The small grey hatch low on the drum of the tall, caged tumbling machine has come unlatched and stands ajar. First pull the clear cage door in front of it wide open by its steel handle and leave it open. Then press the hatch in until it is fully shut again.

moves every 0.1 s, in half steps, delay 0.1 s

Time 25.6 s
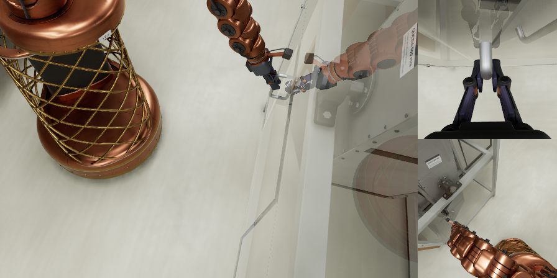C564 R565712408558580486477500403011e505606419

R468500505500492500500
R455500506500490500500
R440500505500486500500
R423500504501480503500
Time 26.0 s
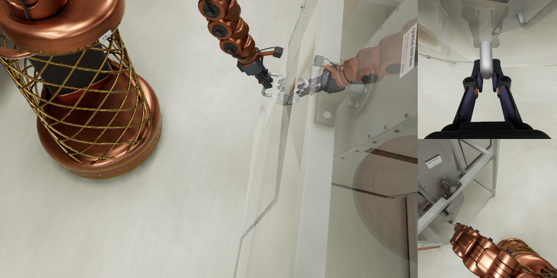C564 R557712410560579490484500401011e502605416

R412500500500478504500
R405500495499476502500
R400500491499474502500
R402502488499474504500
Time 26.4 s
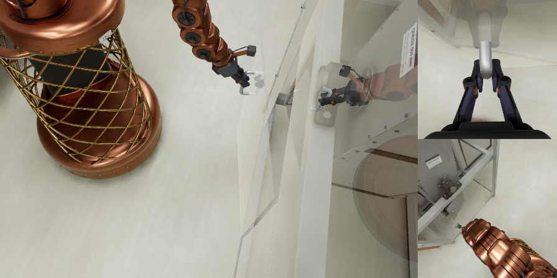C564 R536712410561579501501500400012e494603405

R402502481499474504500
R400502476499474504500
R402502470499474502500
R403502467499474502500
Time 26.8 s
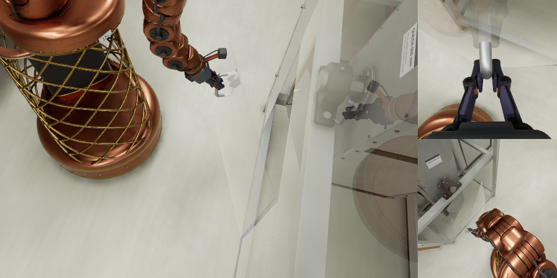C564 R514712406559579513522500402012e484603390

R406502461499474502500
R405502457497474501500
R407502451497474501500
R411502446497474501500
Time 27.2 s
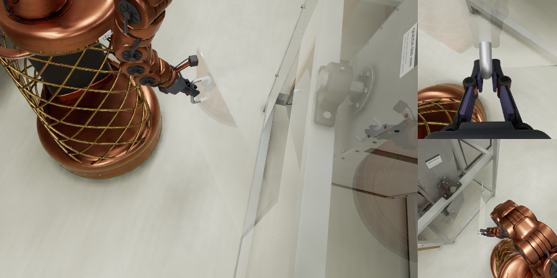C564 R493712398555579525541500409012e473604374

R413502443497476501500
R415502437497476503500
R419502432497474503500
R421502428497474503500
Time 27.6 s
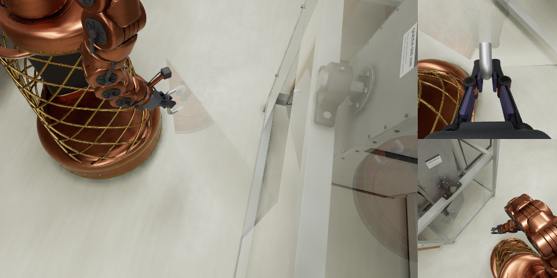C564 R474712385548580536559501419012e462604360

R425502423495476502500
R429502419495478502500
R434502416493482502500
R437502413492484503500e430490438
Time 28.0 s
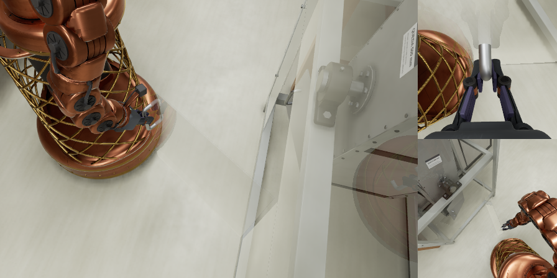C564 R458712369539581543573501432012e449603347

R441502408492486503500
R445502404493488502500
R450502401493492502500
R456502399492496503500
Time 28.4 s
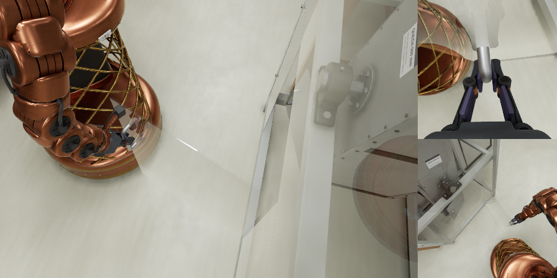C564 R445712350532584544580501440012e435601336

R460502399492496503500
R466502399493498502500
R472502397496500500500
R477502394495500502500
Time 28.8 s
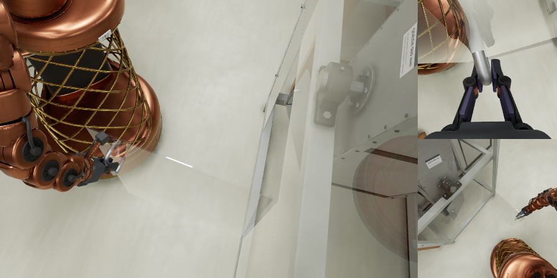C564 R437712329528586543583501444011e419602325

R482502392493500502500
R486502392493500502500
R492502394496500500500
R497502398496500500500
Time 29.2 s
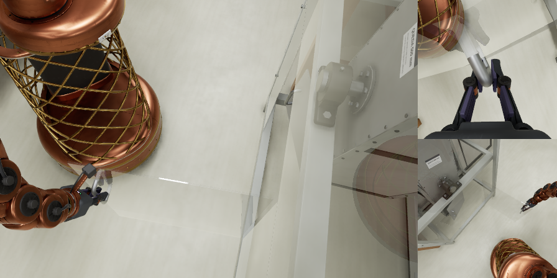C564 R433712307526587541584501445011e404607313

R500502412496500500500
R502502428
R503502443496500500500
R501502460497498501500
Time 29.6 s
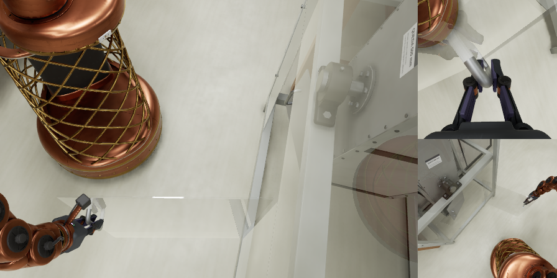C564 R433712289525588541584501446011e399616305

R499502474497498501500
hold
hold
hold
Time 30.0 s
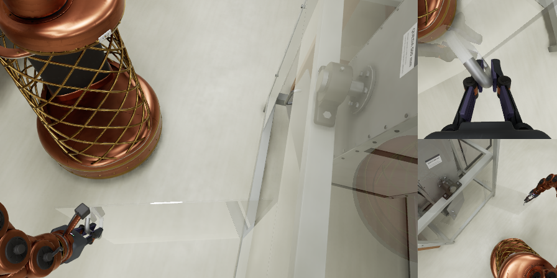C564 R433712285525588541585500448011e399621302

R496502499498500499517
hold
hold
hold
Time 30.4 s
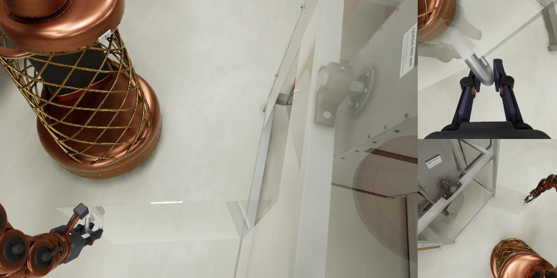C564 R433713285525588540585500448022e399621303

hold
hold
R499496497500502500500
R497488492502506501500
R487478484502514501500
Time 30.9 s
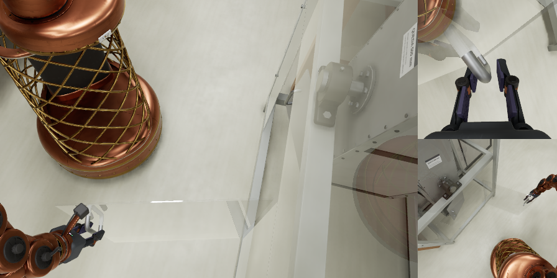C564 R433712285525588540585500447028e399620303

R475470475500520500500
R450476474501524498500
R420494480501526498500
R407510502503524499500
